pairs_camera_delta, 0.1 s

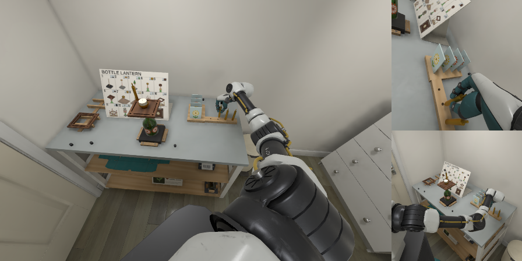R 157 -130 890, -4 65 76, -66 -59 47, 5, tips 15 35 124, 25 53 126, 6 57 125, -10 42 59, -22 40 53. Base. Head -41 46. Camera 1400, 4 -65 -75

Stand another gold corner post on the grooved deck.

position x=-6 y=-2 z=-5 rotation rx=-0.1 ry=+0.3 rz=+0.4 grip=-5 thumb thumb_x=+1 thumb_y=+7 thumb_z=-2 index index_x=-1 index_y=-3 index_z=-1 middle middle_x=+0 middle_y=-3 middle_z=-1 ring ring_x=+0 ring_y=+0 ring_z=-1 little little_x=+0 little_y=+1 little_z=-1 | base forward=+0 left=+0 turn_left=+0.0
